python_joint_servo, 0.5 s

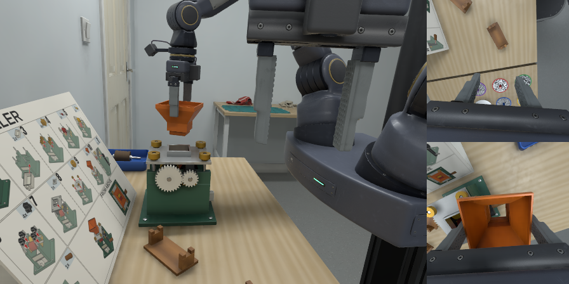R joints -16 28 -9 100 -19 56 39, 459 -174 229, 0 0 -100, -33 -94 0, 100. L joints 36 5 27 107 -24 67 -105, 374 330 293, 0 0 -100, -96 27 0, 60. Torso joints 529. Base. Camera 490 553 345, -16 -95 -27, -99 15 6
right.servo_j([-0.286, 0.488, -0.151, 1.753, -0.336, 0.982, 0.687])
right.gripper.move(0.100)
left.servo_j([0.626, 0.094, 0.476, 1.871, -0.425, 1.167, -1.833])
left.gripper.move(0.060)
torso.move(0.529)
base.move(0.000, 0.000, 0.000)

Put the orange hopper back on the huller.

right.servo_j([-0.415, 0.614, -0.042, 1.652, -0.349, 1.035, 0.624])
right.gripper.move(0.096)
left.servo_j([0.626, 0.093, 0.476, 1.872, -0.424, 1.167, -1.833])
